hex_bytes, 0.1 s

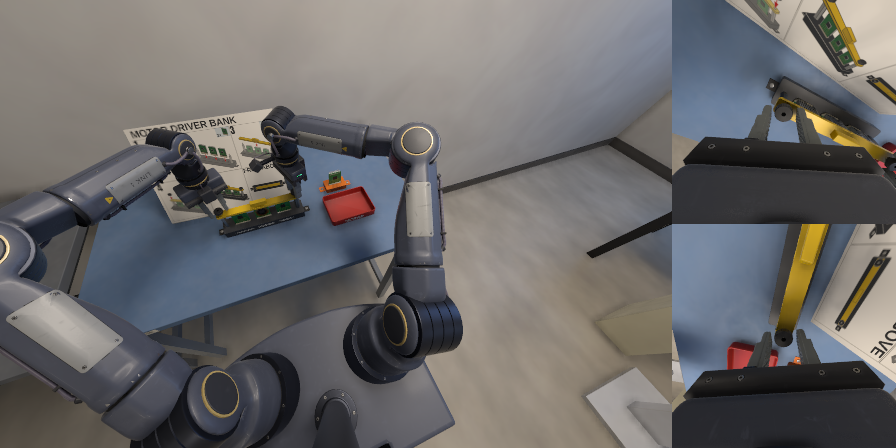R -133 536 488, 0 100 0, -64 0 77, 35. L -354 534 408, 0 100 0, 73 0 68, 35. Base. Camera 645, 0 83 56, 100 0 0

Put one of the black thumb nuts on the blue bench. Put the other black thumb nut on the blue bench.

80B801801803805A8EAE68027F880C800803A90AE6800800800
